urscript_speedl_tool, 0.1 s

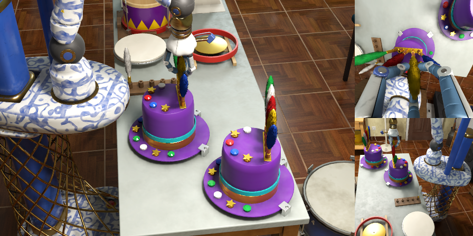R -7 928 1364, -1 98 18, -37 16 -91, 21, tips 0 -19 146, 16 9 146, -16 9 146. Base. Camera 1260, -1 64 77, 100 2 0

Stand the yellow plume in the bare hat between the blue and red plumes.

speedl(in_tool([0.002, 0.000, 0.057, 0.00, 0.00, 0.00]), a=5)
rq_move(244)
set_thumb([0.000, 0.000, 0.000])
set_index([0.000, 0.000, 0.000])
set_middle([0.000, 0.000, 0.000])
set_base([0.000, 0.000, 0.00])
